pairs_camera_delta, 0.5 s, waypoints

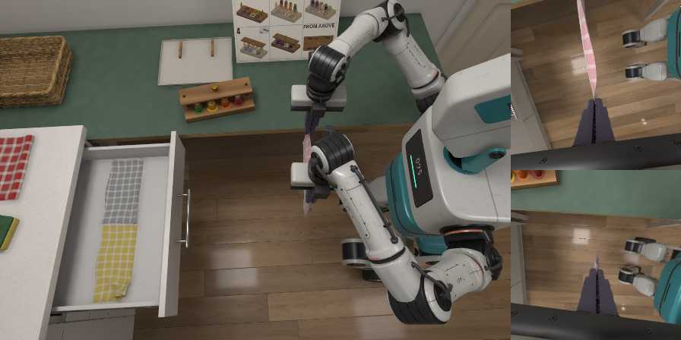R 156 -119 872, 2 41 91, 100 2 -3, 2. L 145 72 789, 2 40 92, 100 3 -4, 2. Base. Camera 1002, -2 -40 -92

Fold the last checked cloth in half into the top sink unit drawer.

R: position x=+1 y=-1 z=+1 rotation rx=+0.0 ry=+0.2 rz=+0.5 grip=-2 | L: position x=+0 y=-2 z=+1 rotation rx=-0.2 ry=+0.0 rz=-0.1 grip=-2 | base forward=-8 left=+0 turn_left=+4.8
